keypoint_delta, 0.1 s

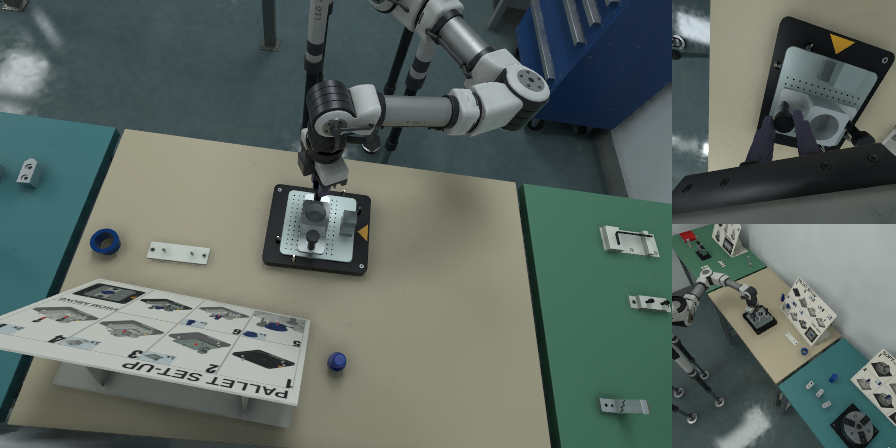R 44 672 396, 1 100 0, 41 0 -91, 25. Base. Camera 777, 10 90 42, 99 -11 0

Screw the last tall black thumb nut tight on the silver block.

R500500500495500514505500486 B500500500
